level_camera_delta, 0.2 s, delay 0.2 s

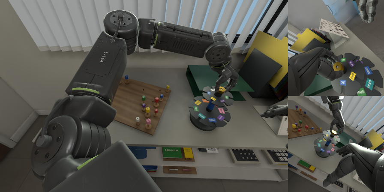R 379 307 176, -18 98 1, 8 0 100, 81, tips 13 -10 103, 18 89 104, 3 90 105, -11 90 102, -24 88 86. L 323 331 373, 0 100 0, -99 0 -16, 23, tips 15 -21 104, 21 -56 105, 5 -56 105, -9 -36 47, -18 -35 43. Base. Head 49 45. Camera 554, 0 70 71, 100 0 0

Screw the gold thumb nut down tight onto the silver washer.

R500500500500500500500t500500500 L500499501500501500504t500502500i500497500m500498500r500500500l501501501 B500500500 E499500
